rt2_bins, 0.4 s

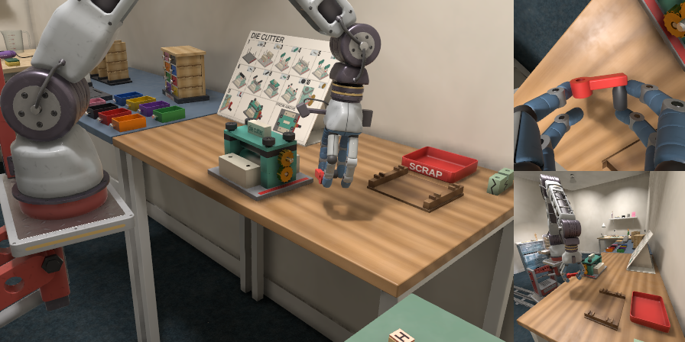R 762 -237 901, -13 -2 -99, 51 85 -8, 59, tips 18 -36 147, 18 39 147, -18 28 146, -18 -29 146. Base. Camera 182 -938 1279, 46 80 -38, 87 -50 0

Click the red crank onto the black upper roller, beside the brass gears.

0 126 155 132 110 131 29 167 128 126 128 128 131 128 128 130 128 128 126 128 128 128 128
